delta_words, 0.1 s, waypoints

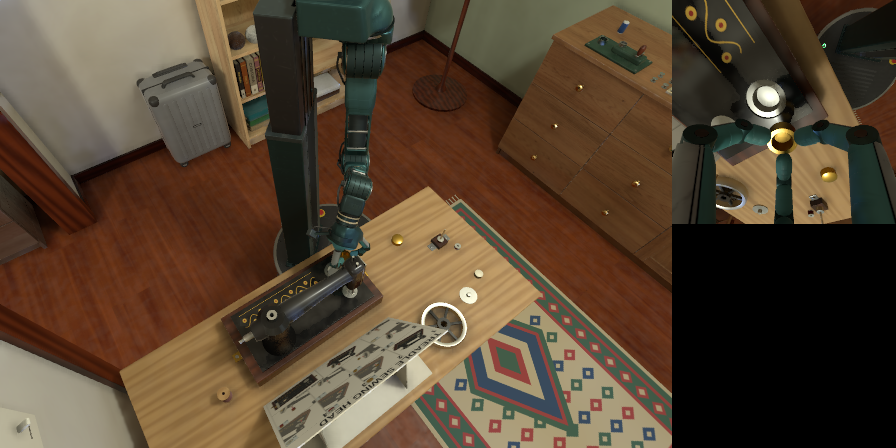R 57 1015 552, 6 100 -5, 49 2 87, 29, tips 0 -25 136, 19 11 137, -19 11 137. Base. Camera 1113, 2 84 55, 100 -3 0

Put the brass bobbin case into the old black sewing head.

R left 2 up 1 ccw 1 tipleft 1 close 14t500507495i493495495m508494494 B500500500
